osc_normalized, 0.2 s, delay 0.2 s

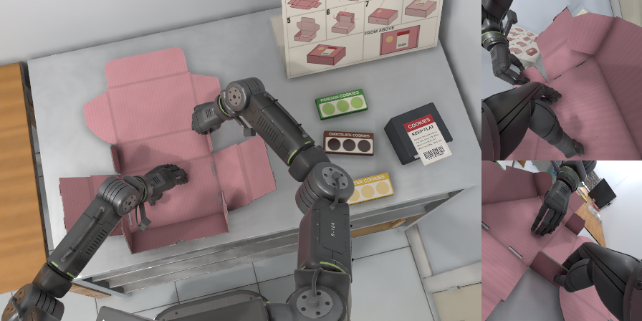R 576 -121 54, 6 -1 -100, 0 100 -1, 0, tips 13 35 104, 14 45 105, 3 45 105, -10 39 102, -24 41 91. L 458 7 13, 2 -2 -100, -41 91 -3, 81, tips 13 10 102, 18 -89 104, 4 -90 105, -10 -90 102, -24 -88 86. Base. Camera 83 -89 1402, 28 -7 -96, -23 -97 0

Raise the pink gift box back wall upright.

[-0.102, 0.008, 0.026, -0.003, -0.206, -0.002, 0.99, 0.000, 0.000, 0.000, 0.000, 0.000, 0.000, 0.000, 0.000, 0.000, 0.000, 0.000, 0.000, 0.000, 0.000, 0.000, 0.000, 0.000, 0.000, 0.000, 0.000, 0.000, -0.78, 0.000, 0.000, 0.000, 0.000, 0.000, 0.000, 0.000, 0.000, 0.000, 0.000, 0.000, 0.000, 0.000, 0.000, 0.000, 0.000, 0.000, 0.000]
